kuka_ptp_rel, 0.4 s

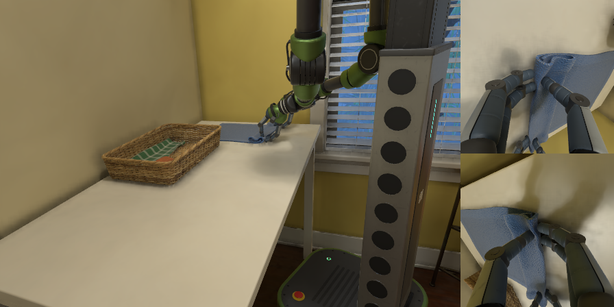R joints 20 -12 84 77 -34 90, 494 -271 802, 44 13 -89, -86 -24 -46, 6, tips 0 -13 146, 12 9 147, -12 12 146. L joints -60 8 62 -72 -70 -75, 438 -82 801, 44 12 -89, 85 25 45, 8, tips 0 15 147, 12 -13 147, -12 -8 147. Torso joints 746. Base. Camera -321 984 1220, 63 -69 -35, -75 -65 -7

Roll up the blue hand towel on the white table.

R: PTP_REL {A1 5.94, A2 -4.64, A3 4.73, A4 -0.32, A5 -5.50, A6 -1.98}
R: GRIP(0.0)
R: SET_thumb({thumb_x 0.0, thumb_y -0.5, thumb_z -0.1})
R: SET_index({index_x 0.0, index_y -3.2, index_z 0.4})
R: SET_middle({middle_x 0.0, middle_y -5.4, middle_z 0.5})
L: PTP_REL {A1 -5.59, A2 -1.62, A3 3.20, A4 1.76, A5 -5.50, A6 0.29}
L: GRIP(0.0)
L: SET_thumb({thumb_x 0.0, thumb_y 2.1, thumb_z -0.2})
L: SET_index({index_x 0.0, index_y 4.5, index_z -0.2})
L: SET_middle({middle_x 0.0, middle_y 4.2, middle_z -0.3})
